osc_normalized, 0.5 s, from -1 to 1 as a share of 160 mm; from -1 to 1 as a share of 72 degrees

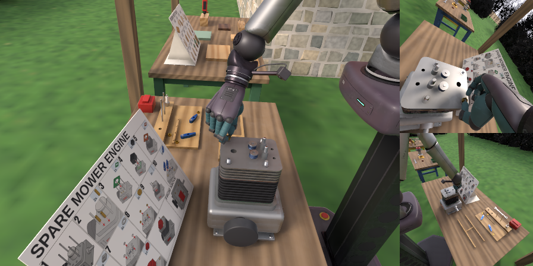R 482 144 220, 2 0 -100, 43 90 0, 6, tips 17 31 107, 18 62 108, 7 43 74, -10 40 66, -21 39 60. Base. Camera 527 687 628, 4 -81 -59, -100 -6 3

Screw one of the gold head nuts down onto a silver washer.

[-0.002, -0.004, 0.001, -0.001, 0.007, 0.212, 0.89, 0.000, 0.000, 0.000, 0.000, 0.000, 0.000, 0.000, 0.000, 0.000, 0.000, 0.000, 0.000, 0.000, 0.000, 0.000, 0.000, 0.000, 0.000]
